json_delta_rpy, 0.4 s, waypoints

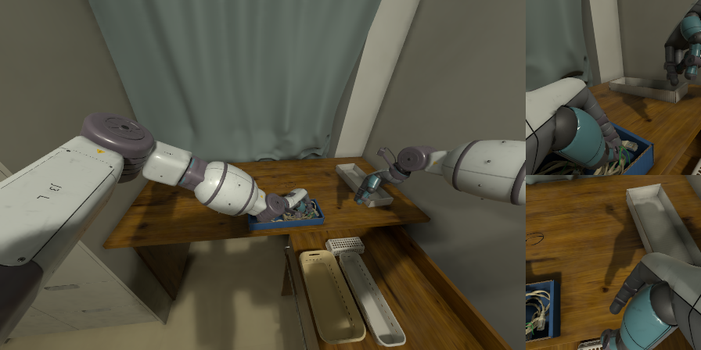R 717 -405 238, -26 52 -81, 83 -31 -47, 13, tips 21 34 153, 23 81 155, 8 54 93. L 715 -204 173, 10 -57 -82, -87 35 -35, 0, tips 19 -49 154, 25 -62 154, 9 -56 78. Base. Head 0 36. Camera 173 0 751, 81 0 -58, 0 -100 0

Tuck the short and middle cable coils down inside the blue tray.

{"right": {"position": {"x": -0.3, "y": -0.1, "z": -0.2}, "thumb": {"thumb_x": 0.1, "thumb_y": -0.2, "thumb_z": 0.0}, "index": {"index_x": -0.4, "index_y": 0.7, "index_z": 0.3}, "middle": {"middle_x": -0.1, "middle_y": 0.0, "middle_z": 0.1}}, "left": {"position": {"x": -2.4, "y": -0.7, "z": -1.2}, "rotation": {"roll": 0.4, "pitch": 15.8, "yaw": 22.9}, "thumb": {"thumb_x": 5.4, "thumb_y": -27.2, "thumb_z": -10.7}, "index": {"index_x": 4.2, "index_y": 20.2, "index_z": -8.9}, "middle": {"middle_x": 0.0, "middle_y": -0.5, "middle_z": 0.4}}, "base": {"forward": 0.1, "left": 0.0, "turn_left": 0.0}}
